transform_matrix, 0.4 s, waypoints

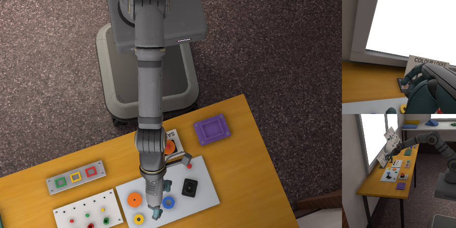R 661 -40 129, 20 27 -94, 86 -50 4, 30, tips 13 10 91, 13 69 91, 6 37 62. Camera 716 -51 1269, -24 6 -97, 19 98 1
matrix: 0.460 0.865 0.204 0.661 0.822 -0.501 0.270 -0.040 0.336 0.043 -0.941 0.129; gripper: 0.030; thumb: 0.013 0.010 0.091; index: 0.013 0.069 0.091; middle: 0.006 0.037 0.062

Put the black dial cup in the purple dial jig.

matrix: -0.003 1.000 0.000 0.632 0.937 0.003 0.350 0.032 0.350 0.001 -0.937 0.042
